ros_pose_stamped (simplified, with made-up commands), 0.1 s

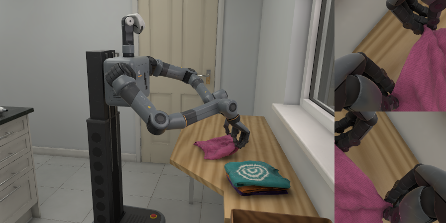R 646 -55 77, -13 -9 -99, 84 51 -16, 0, tips 17 45 121, 25 59 126, 6 51 123, -13 49 121. L 603 87 76, -18 3 -98, -96 21 18, 0, tips 18 -43 121, 25 -59 126, 6 -59 125, -13 -50 121. Base. Camera 626 -1461 614, -23 94 -26, 97 24 0
right_pose: {position: {x: 0.6459, y: -0.0554, z: 0.0774}, orientation: {x: -0.489, y: -0.869, z: 0.071, w: 0.036}}
right_gripper: {position: 0.0000}
right_thumb: {thumb_x: 0.0167, thumb_y: 0.0450, thumb_z: 0.1209}
right_index: {index_x: 0.0245, index_y: 0.0587, index_z: 0.1255}
right_middle: {middle_x: 0.0056, middle_y: 0.0515, middle_z: 0.1228}
right_ring: {ring_x: -0.0128, ring_y: 0.0495, ring_z: 0.1212}
left_pose: {position: {x: 0.6027, y: 0.0866, z: 0.0758}, orientation: {x: 0.626, y: -0.774, z: -0.068, w: 0.062}}
left_gripper: {position: 0.0000}
left_thumb: {thumb_x: 0.0180, thumb_y: -0.0434, thumb_z: 0.1214}
left_index: {index_x: 0.0245, index_y: -0.0587, index_z: 0.1256}
left_middle: {middle_x: 0.0056, middle_y: -0.0587, middle_z: 0.1253}
left_ring: {ring_x: -0.0129, ring_y: -0.0502, ring_z: 0.1209}
base: {forward: 0.0000, left: 0.0000, turn_left: 0.000}

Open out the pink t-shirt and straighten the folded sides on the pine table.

right_pose: {position: {x: 0.6452, y: -0.0556, z: 0.0826}, orientation: {x: -0.489, y: -0.869, z: 0.065, w: 0.035}}
right_thumb: {thumb_x: 0.0221, thumb_y: 0.0751, thumb_z: 0.1031}
right_index: {index_x: 0.0225, index_y: 0.0321, index_z: 0.1129}
right_middle: {middle_x: 0.0056, middle_y: 0.0439, middle_z: 0.1185}
right_ring: {ring_x: -0.0129, ring_y: 0.0500, ring_z: 0.1212}
left_pose: {position: {x: 0.6019, y: 0.0874, z: 0.0815}, orientation: {x: 0.627, y: -0.774, z: -0.066, w: 0.060}}
left_thumb: {thumb_x: 0.0226, thumb_y: -0.0751, thumb_z: 0.1032}
left_index: {index_x: 0.0225, index_y: -0.0316, index_z: 0.1125}
left_middle: {middle_x: 0.0056, middle_y: -0.0452, middle_z: 0.1189}
left_ring: {ring_x: -0.0130, ring_y: -0.0506, ring_z: 0.1209}
